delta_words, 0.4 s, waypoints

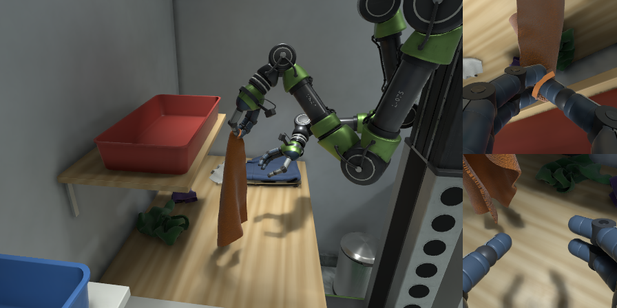R 134 553 1032, -79 56 -26, -34 -5 94, 50, tips 0 -34 145, 12 33 146, -12 33 146. L 22 339 874, -28 93 23, -72 -5 -69, 0, tips 0 8 144, 12 -3 146, -12 -7 147. Base. Camera 806, 0 43 90, 100 0 0

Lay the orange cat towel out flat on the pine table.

R right 15 down 10 near 10 tipnear 3 tipleft 4 close 1t500500500i500500500m500500500 L left 1 tipnear 15 cw 25 tipright 2t500470481i500525484m500527485 B500500500
